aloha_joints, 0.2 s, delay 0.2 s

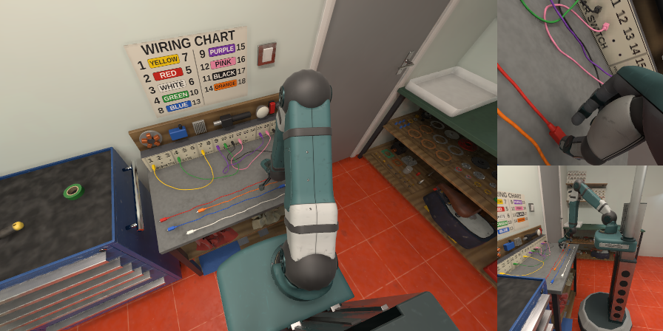R joints 15 43 133 -37 -28, 488 -121 38, 4 -30 -95, 99 11 0, 8, tips 15 30 124, 16 64 125, 7 44 74. Torso joints 705. Base. Camera 10 149 828, 57 -19 -80, -32 -95 0
[0.269, 0.746, 2.324, -0.640, -0.488, 0.09, 0.015, 0.030, 0.124, 0.016, 0.064, 0.125, 0.007, 0.044, 0.074, 0.705, 0.000, 0.000, 0.000]

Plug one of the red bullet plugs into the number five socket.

[0.274, 0.827, 2.287, -0.674, -0.485, 0.09, 0.015, 0.030, 0.124, 0.015, 0.064, 0.126, 0.007, 0.044, 0.075, 0.705, 0.000, 0.000, 0.000]
